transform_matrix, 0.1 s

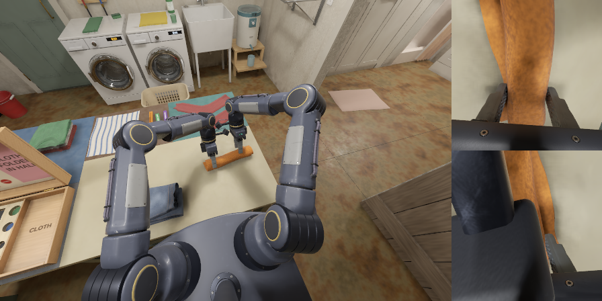R 482 -217 876, -41 0 -91, 91 1 -41, 48. L 454 -76 847, -43 0 -90, -90 0 43, 52. Base. Head -16 56. Camera 43 -21 1556, 54 -16 -83, -28 -96 0
right matrix: -0.012 0.912 -0.410 0.482 1.000 0.014 0.002 -0.217 0.008 -0.410 -0.912 0.876; gripper: 0.048
left matrix: 0.001 -0.902 -0.432 0.454 -1.000 -0.001 0.000 -0.076 -0.001 0.432 -0.902 0.847; gripper: 0.052
base: 0.000 0.000 0.000
head: -0.282 0.971

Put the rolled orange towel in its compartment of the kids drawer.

right matrix: -0.031 0.951 -0.306 0.477 0.999 0.040 0.023 -0.204 0.034 -0.305 -0.952 0.879; gripper: 0.079
left matrix: 0.000 -0.901 -0.434 0.453 -1.000 0.000 0.001 -0.076 -0.001 0.434 -0.901 0.845
